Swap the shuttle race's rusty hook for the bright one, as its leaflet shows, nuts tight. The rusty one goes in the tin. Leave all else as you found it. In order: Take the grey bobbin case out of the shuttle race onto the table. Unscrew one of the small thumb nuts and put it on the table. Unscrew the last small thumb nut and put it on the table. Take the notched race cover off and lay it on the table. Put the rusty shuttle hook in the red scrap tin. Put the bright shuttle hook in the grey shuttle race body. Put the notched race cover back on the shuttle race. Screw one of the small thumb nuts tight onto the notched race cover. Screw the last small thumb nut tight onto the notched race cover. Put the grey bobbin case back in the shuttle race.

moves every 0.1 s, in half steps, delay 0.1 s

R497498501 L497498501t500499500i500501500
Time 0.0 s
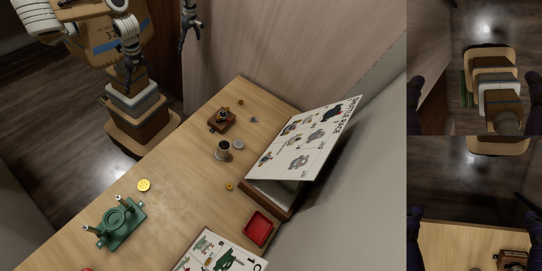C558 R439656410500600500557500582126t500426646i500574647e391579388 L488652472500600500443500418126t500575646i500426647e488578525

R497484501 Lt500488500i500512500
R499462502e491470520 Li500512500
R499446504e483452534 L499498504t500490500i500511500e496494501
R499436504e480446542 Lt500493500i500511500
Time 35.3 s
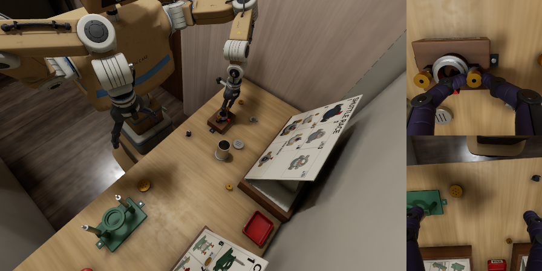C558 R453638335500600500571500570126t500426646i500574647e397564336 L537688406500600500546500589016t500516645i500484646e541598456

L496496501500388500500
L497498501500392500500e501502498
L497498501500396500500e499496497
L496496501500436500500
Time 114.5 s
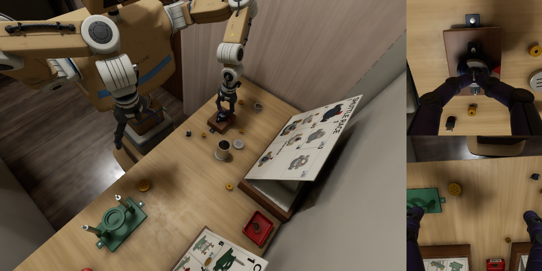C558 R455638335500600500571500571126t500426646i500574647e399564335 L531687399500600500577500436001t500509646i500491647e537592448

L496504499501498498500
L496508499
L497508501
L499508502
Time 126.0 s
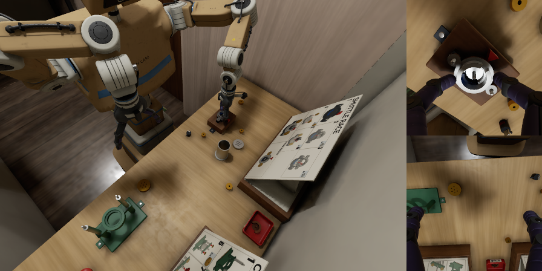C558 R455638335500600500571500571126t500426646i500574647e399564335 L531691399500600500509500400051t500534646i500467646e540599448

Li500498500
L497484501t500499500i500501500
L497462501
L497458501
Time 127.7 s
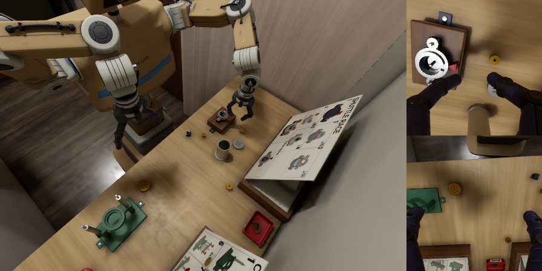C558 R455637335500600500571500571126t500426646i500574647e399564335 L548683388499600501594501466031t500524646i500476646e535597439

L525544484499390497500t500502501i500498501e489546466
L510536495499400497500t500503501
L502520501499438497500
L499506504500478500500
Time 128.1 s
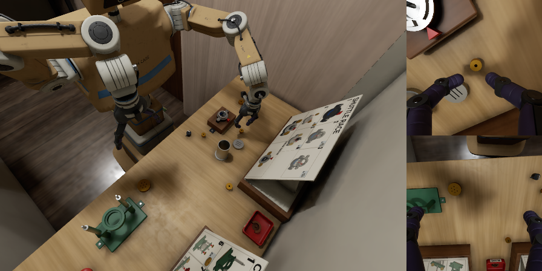C558 R455638335500600500571500571126t500426646i500574647e399564335 L555692384500600500590500543028t500523646i500478646e533607432

L497498503500496500500
hold
hold
hold
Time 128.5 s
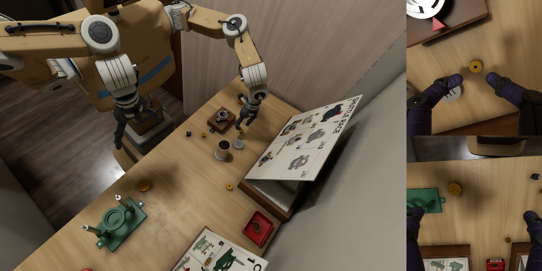C558 R455638335500600500571500571126t500426646i500574647e399564335 L555693384500600500585500552029t500523646i500477647e533608432

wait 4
L498524506
L497548508
L498542506
L499524504
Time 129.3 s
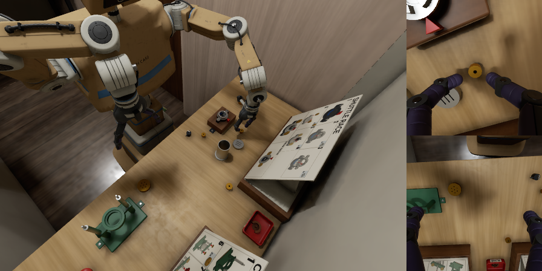C558 R455638335500600500571500571126t500426646i500574647e399564335 L555698385500600501585500552029t500523646i500477647e534611432

L497516503
L497512503
hold
hold
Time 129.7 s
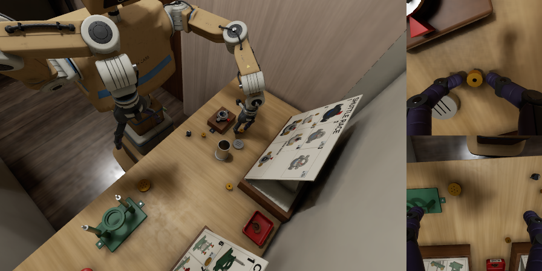C558 R455638335500600500571500571126t500426646i500574647e399564335 L555703385500600500585500552029t500523646i500477647e534615432

hold
Lt500495500i500505500
hold
Lt500495500i500505500
Lt500495500i500505500
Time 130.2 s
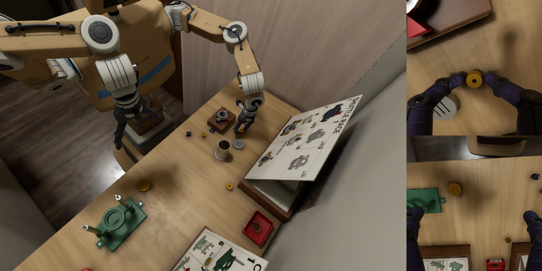C558 R455638335500600500571500571126t500426646i500574647e399564335 L555703385500600500585500552022t500520646i500480647e534614432

Lt500495500i500505500
Lt500499499i500502499
Lt500495498i500508497
Lt500491496i500514494
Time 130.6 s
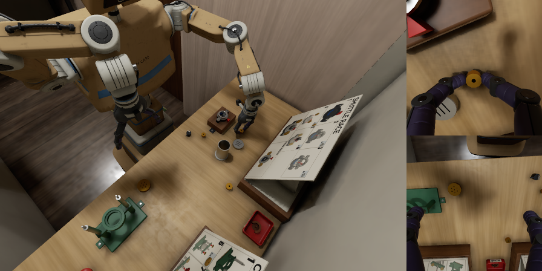C558 R455638335500600500571500571126t500426646i500574647e399564335 L555703385500600500585500552018t500517646i500483647e534614432

Lt500489495i500516493
Li500515494
L497492503t500489496i500516494
L497482503
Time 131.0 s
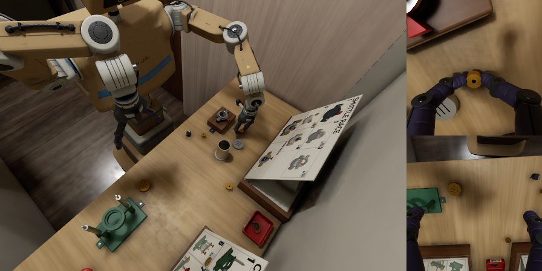C558 R455638335500600500571500571126t500426646i500574647e399564335 L555703385500600500585500552015t500515645i500484646e534614432

L497462503500476500500
L494438504500434500500e499462504
L485418518500404500500e503436522
L470406536500396500500e509418546
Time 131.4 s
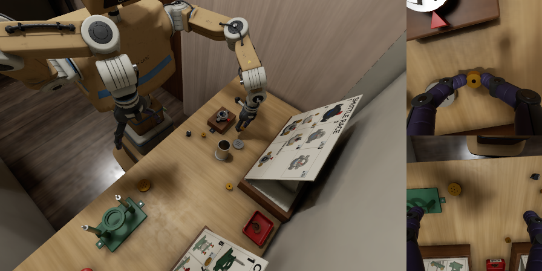C558 R455638335500600500571500571126t500426646i500574647e399564335 L555696385500600500572500570014t500515646i500484646e534610433

L450422556500396500500e516428566
L432458580502394501500e522450578
L429492583501394503500e523476572
L440514570501394503500e522504555
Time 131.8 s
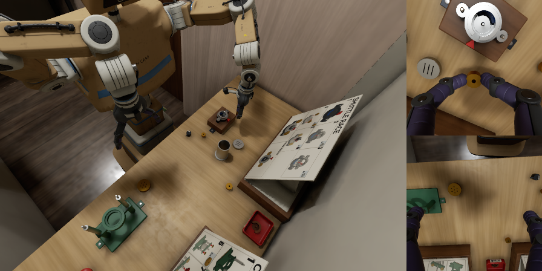C558 R455638335500600500571500571126t500426646i500574647e399564335 L543681398501600500491500600014t500515646i500484646e540593452

L460518545501418503500e517518530
L480514520501460503500
L492508505
hold
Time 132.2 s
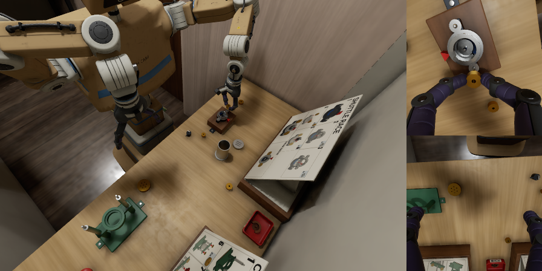C558 R455638335500600500571500571126t500426646i500574647e399564335 L537684406500600500447500585014t500515646i500484646e542596456

hold
hold
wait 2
L500496500
hold
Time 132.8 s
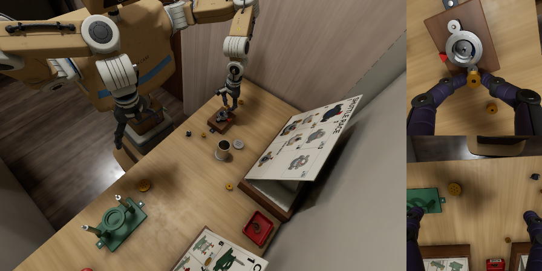C558 R455638335500600500571500571126t500426646i500574647e399564335 L537685406500600500447500585014t500515646i500484646e542596456

L498496499500498500500
hold
hold
L496502501498488499500
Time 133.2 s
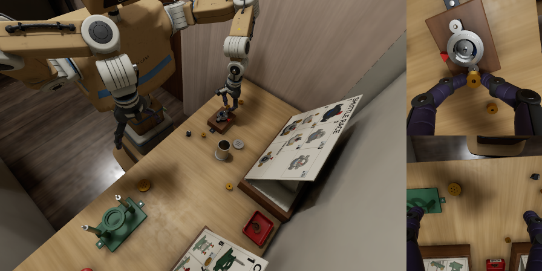C558 R455638335500600500571500571126t500426646i500574647e399564335 L537684406500600500446499584014t500515646i500484646e542596456

L496504501498478499500
L497506503500484500500
L497508501
L497510501
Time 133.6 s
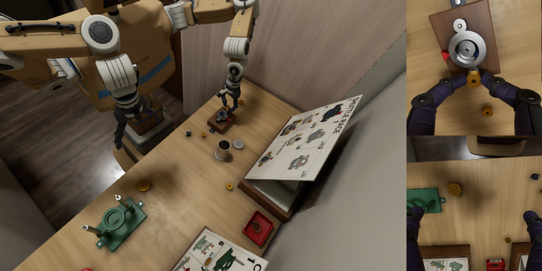C558 R455638335500600500571500571126t500426646i500574647e399564335 L536686406500600500438500578014t500515646i500484646e543598456

L497510501
hold
hold
L496498501500546500500
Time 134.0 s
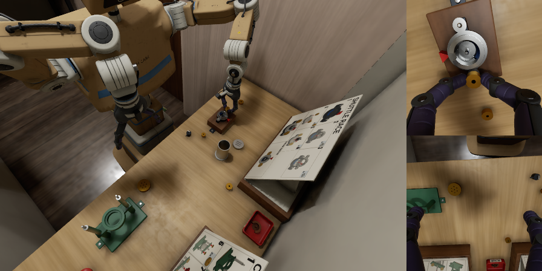C558 R455638335500600500571500571126t500426646i500574647e399564335 L537688406500600500438500578014t500515646i500484646e543599456

L496498501500592500500e494488493
L496498501500608500500
L497498501500612500500
L496498501500610500500e493484495
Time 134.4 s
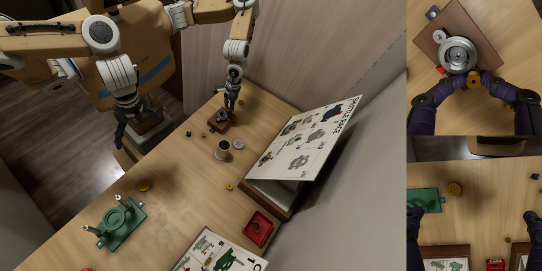C558 R455638335500600500571500571126t500426646i500574647e399564335 L537688406500600500498500600014t500515646i500484646e542596455

L496498501500610500500
L496498501500614500500
L496498501500612500500
L496498501500610500500
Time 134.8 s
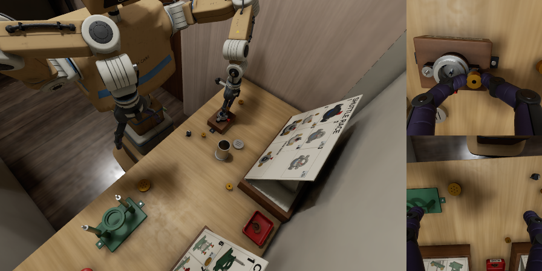C558 R455638335500600500571500571126t500426646i500574647e399564335 L537688406500600500572500569014t500516646i500485646e540593455

L496498501500610500500
L496498501500612500500e499502496
L496498501500612500500e505514498
L496498501500612500500
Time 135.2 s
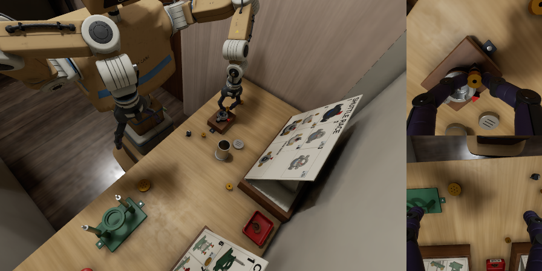C558 R455638335500600500571500571126t500426646i500574647e399564335 L537688406500600500600500494014t500516646i500486646e540593454

L496498501500610500500
L496498501498610499500e499502496
L496498501498612499500
L496498501500612500500e499504496
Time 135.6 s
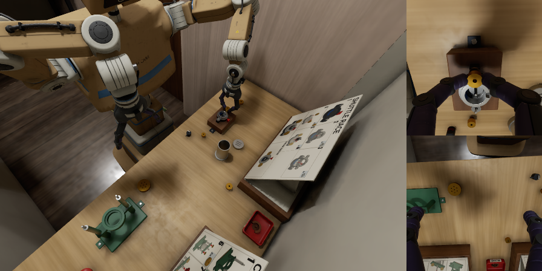C558 R455637335500600500571500571126t500426646i500574647e399564335 L537688406500600500571500429014t500516646i500486646e540593454

L496498501500612500500
L496498501500612500500
L493498502500610500500e501506496
L493498502500610500500
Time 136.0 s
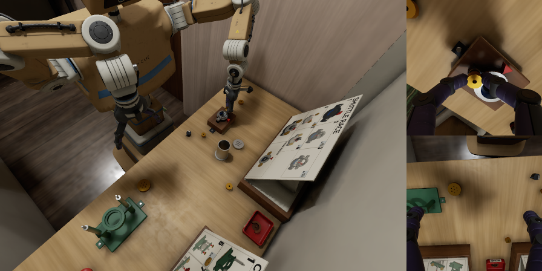C558 R455638335500600500571500571126t500426646i500574647e399564335 L537688406500600500495500400014t500516646i500485646e540592454

L495498502500610500500
L495498502500610500500e501504496
L493498502500612500500
L495498502500612500500
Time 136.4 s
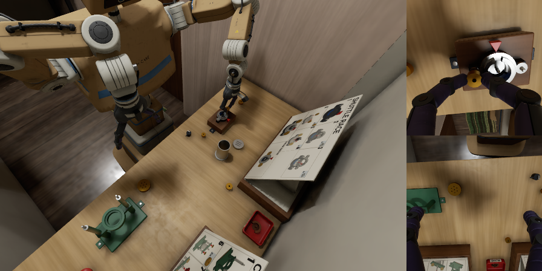C558 R455637335500600500571500571126t500426646i500574647e399564335 L537688406500600500417500444014t500515646i500485646e540592454

L495498502500604500500
L495498502500566500500
hold
hold
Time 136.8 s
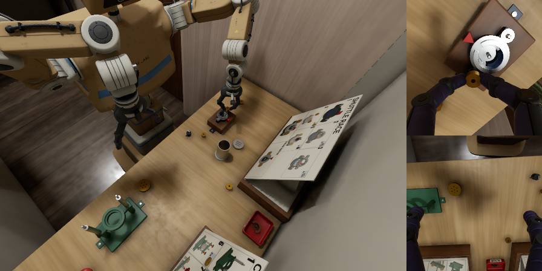C558 R455638335500600500571500571126t500426646i500574647e399564335 L537688406500600500400500501014t500515646i500484646e539591454

hold
Lt500495498i500508497
L497496501502492501500t500499500i500501500
L499496502502454501500t500502500i500498500
L499498502500412500500t500504500i500496500
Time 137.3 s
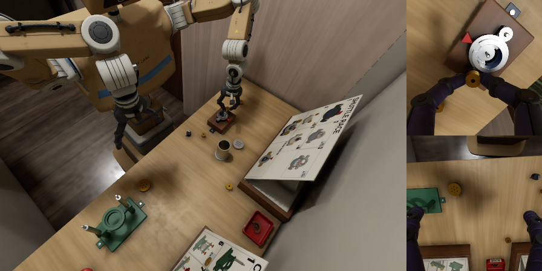C558 R455638335500600500571500571126t500426646i500574647e399564335 L536688406500600500400500496016t500515646i500482647e539591454

L499498502500392500500t500504500
L497498501500390500500i500497500
L497498501500390500500t500503500i500499500
L497498501501390498500
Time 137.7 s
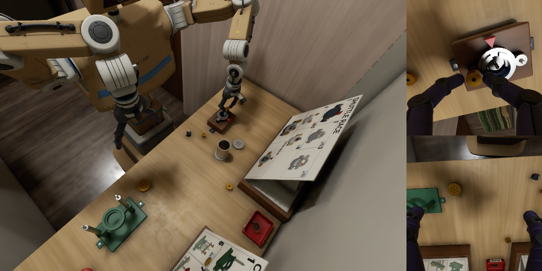C558 R455638335500600500571500571126t500426646i500574647e399564335 L537688406499600500433500426024t500520646i500479647e541595455

L497496501501390498500e503510497
L497496501500388500500t500501500
L502496501500388500500
L500500500500390500500e501510496
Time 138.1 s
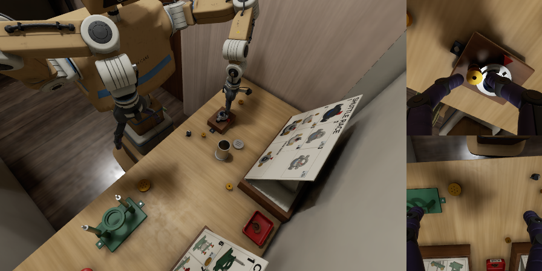C558 R455637335500600500571500571126t500426646i500574647e399564335 L536688406500600500499500400027t500522646i500479647e542597455

L499498502500388500500e496496494
L497496501500392500500
L497496501500390500500
L497498501500390500500e498502493
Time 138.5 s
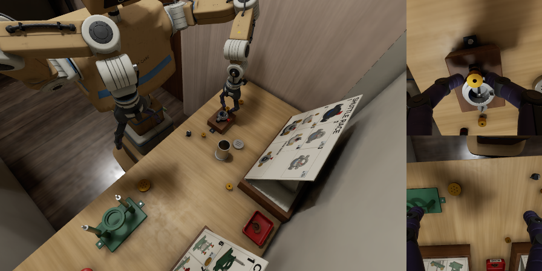C558 R455637335500600500571500571126t500426646i500574647e399564335 L537688406500600500580500440027t500522646i500479647e543599456

L497498501502390501500e496494492
L496496501500392500500
L497498501500388500500e498498495
L498498499500388500500
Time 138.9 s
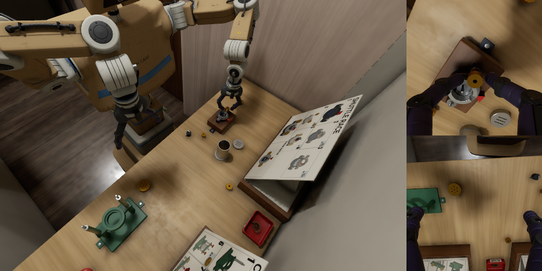C558 R455638335500600500571500571126t500426646i500574647e399564335 L537688406500600500600500507027t500522646i500478647e543598456

L501496492498388499500
L502498490498388499500e496498492
L498498499500386500500e495490496
L497494503500390500500
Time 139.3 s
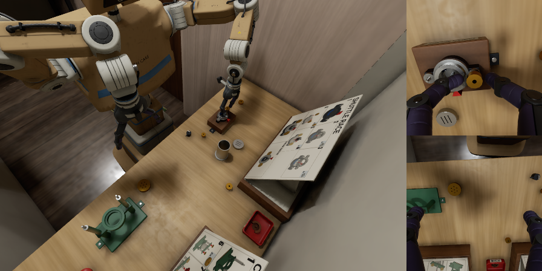C558 R455638334499600500571500571126t500426646i500574647e399564335 L537688405500600500553500585027t500522646i500479647e542598455

L496496505500388500500e499500497
L501498503500390500500
L510498502501388498500e501508496
L519498505501392496500i500504499e504508501
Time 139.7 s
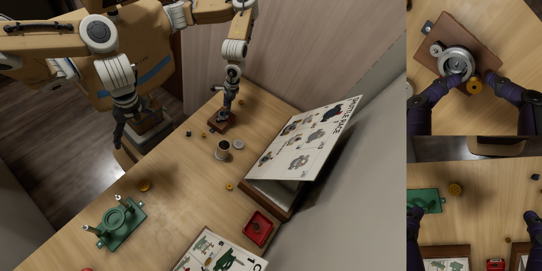C558 R454637335500600500571500571126t500426646i500574647e399564335 L534688405499600500485500599030t500522646i500476647e542598455

L526498512501428496500e502502505
L508498507498474499500i500500499e501502503
Li500499500
hold
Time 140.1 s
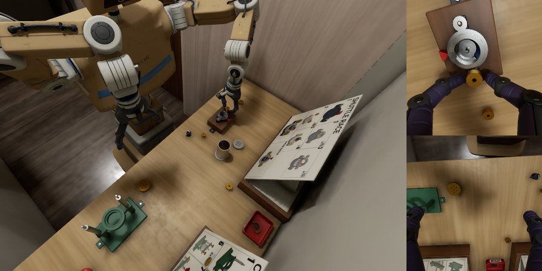C558 R456638335499600500571500571126t500426646i500574647e399564335 L537688406500600500438500578026t500522646i500480646e543599456

hold
hold
L497498501t500495500i500505500
hold
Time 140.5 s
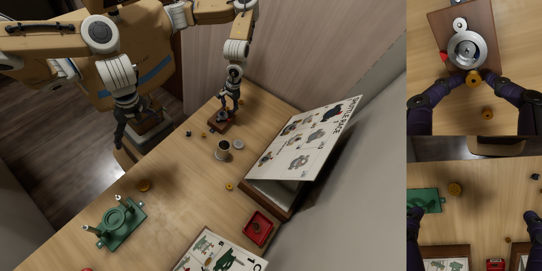C558 R455638335500600500571500571126t500426646i500574647e399564335 L537688406500600500438500578027t500522646i500479646e543599456

Lt500495500i500505500
Lt500495500i500505500
Lt500495500i500499500
Lt500499499i500503499
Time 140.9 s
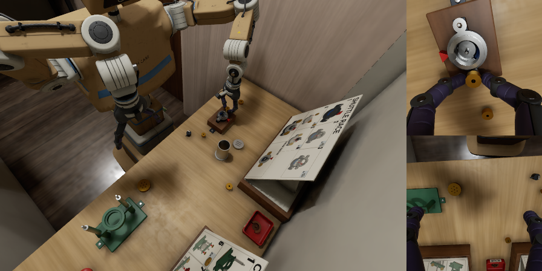C558 R455638335500600500571500571126t500426646i500574647e399564335 L537688406500600500438500578017t500515647i500482647e543599456

Lt500495497i500510496
Lt500492496i500517494
L497498501500524500500t500490496i500517493
L497496501500568500500
L497496501500600500500t500490496
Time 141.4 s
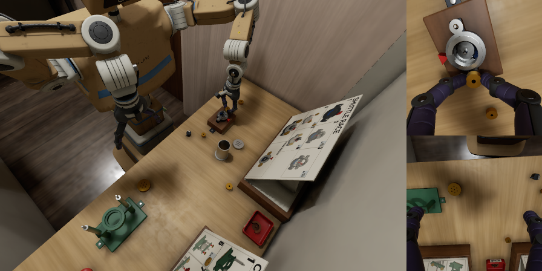C558 R455638335500600500571500571126t500426646i500574647e399564335 L537688406500600500449500586014t500515645i500484646e543599456

L497496501500610500500e494486493
L497496501500610500500
L497496501500612500500
L497496501500612500500e492486493
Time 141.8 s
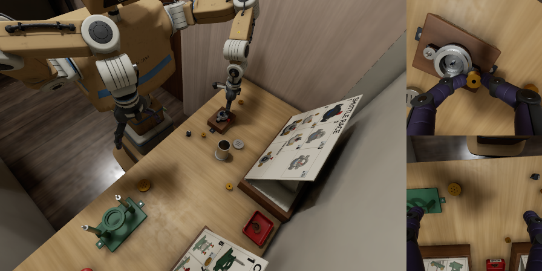C558 R455638335500600500571500571126t500426646i500574647e399564335 L537688406500600500539500592014t500515645i500484646e542596455

L496496501500610500500
L496496501500612500500
L496496501500610500500
L496496501498608499500
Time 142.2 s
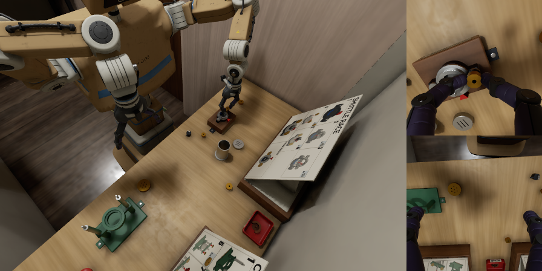C558 R455638335500600500571500571126t500426646i500574647e399564335 L537688406499600500590500544014t500516646i500485646e541594455

L496496501498610499500
L496496501500610500500e499502496
L496496501501610498500
L496496501500612500500
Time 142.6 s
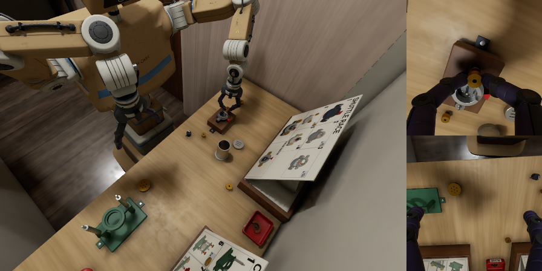C558 R455638335500600500571500571126t500426646i500574647e399564335 L537688406500600500589500454014t500516646i500485646e540592454

L496496501500612500500e503506499
L496496501500610500500
L495496502500608500500i500514495
L495496502500612500500e501504498
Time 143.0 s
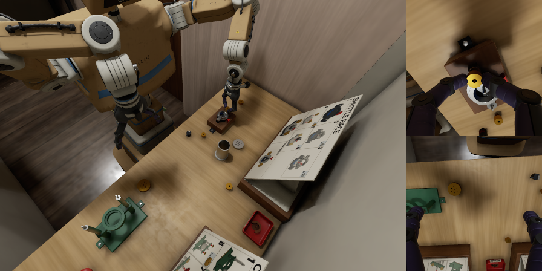C558 R455638335500600500571500571126t500426646i500574647e399564335 L537688406500600500536500407014t500516646i500485646e540593454

L495496502500612500500
L495496502500610500500
L495498502500612500500e503508497
L495496502500612500500
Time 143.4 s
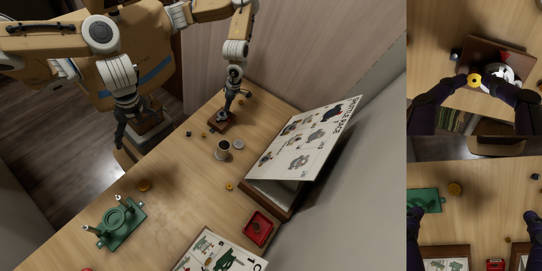C558 R455637335500600500571500571126t500426646i500574647e399564335 L537688406500600500455500411014t500516646i500485646e540592454

L497496503500610500500
L497496503500610500500e501504498
L495496502500610500500
L497498503500586500500
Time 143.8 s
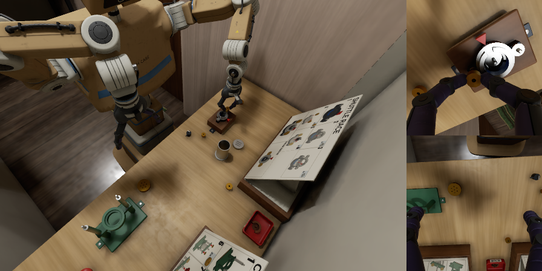C558 R455638335500600500571500571126t500426646i500574647e399564335 L537688406500600500404500472014t500515645i500484647e540592454

L497496503500544500500
hold
hold
Lt500492497i500512495
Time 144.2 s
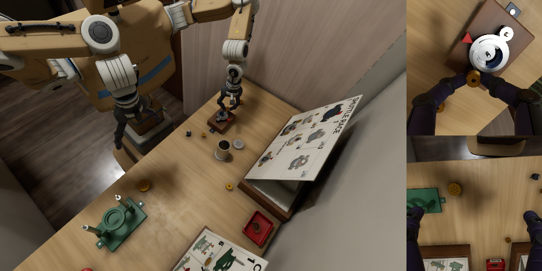C558 R455638335500600500571500571126t500426646i500574647e399564335 L537688406500600500400500502015t500515646i500484647e540592454

L497496501t500497499i500504499
Lt500501500i500499500
L497496501500500500500t500503500i500497500
Lt500505500i500495500
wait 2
Lt500501500
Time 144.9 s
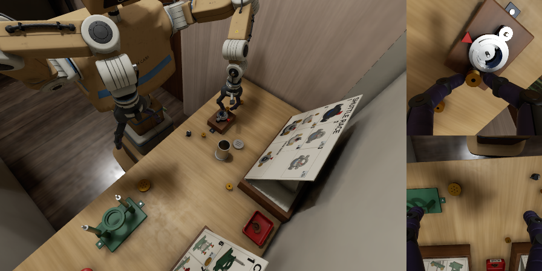C558 R455638335500600500571500571126t500426646i500574647e399564335 L537688406500600500400500502025t500521646i500479647e540592454

L497498501500492500500t500501500
L497498501500454500500
L497498501500412500500
L499498502500394500500
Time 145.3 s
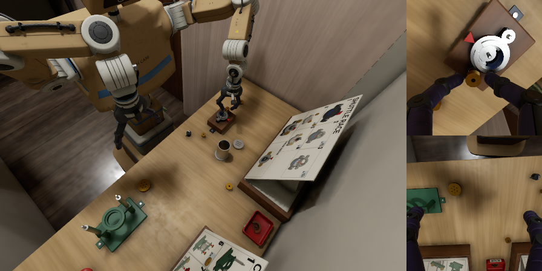C558 R455638335500600500571500571126t500426646i500574647e399564335 L537688406500600500401500487027t500521646i500478647e540593454

L499498502500390500500
L497498501500390500500
L497496501500388500500e502510494
L497496501500392500500
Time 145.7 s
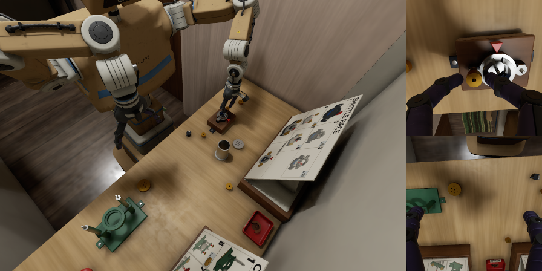C558 R455638335500600500571500571126t500426646i500574647e399564335 L537688406500600500450500413027t500522646i500478647e542597455

L497496501500390500500
L497498501502390501500e500508494
L497498501502392501500e496498492
L498496499501392498500
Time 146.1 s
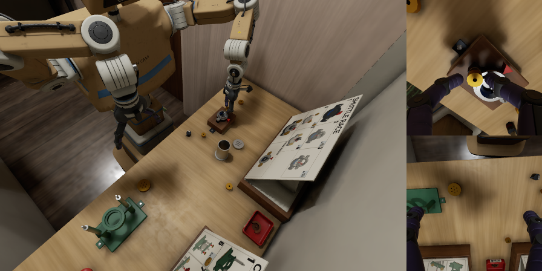C558 R455638335500600500571500571126t500426646i500574647e399564335 L537688406499600500530500405027t500522646i500478647e542598455

L497498501501390498500e501506496
L497498501500386500500e498498495
L497498501500390500500
L497496501500390500500e501504498
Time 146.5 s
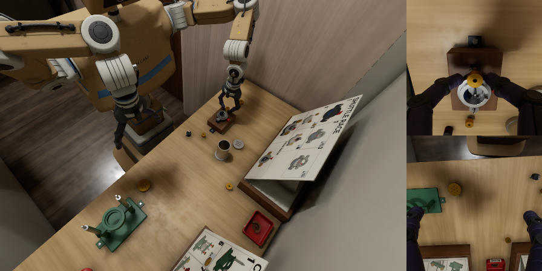C558 R455638335500600500571500571126t500426646i500574647e399564335 L537688406500600500591500458027t500522646i500478647e543598455

L497496501500388500500e499498497
L497496501500388500500
L498498499500392500500e501506496
L501498492498390499500i500501499e496496492
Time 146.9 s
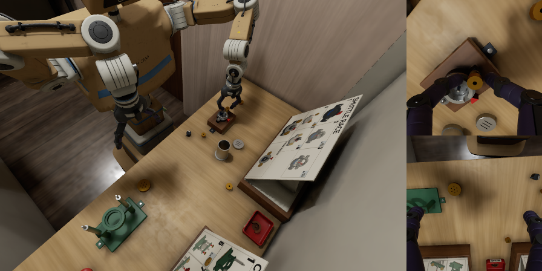C558 R455637335500600500571500571126t500426646i500574647e399564335 L536688408500600501592500538027t500522646i500478647e543599456

L504498484498386499500e496496492
L499498496500390500500e501506498
L497496503501390498500e500500500
L496496505499388497500e499500497
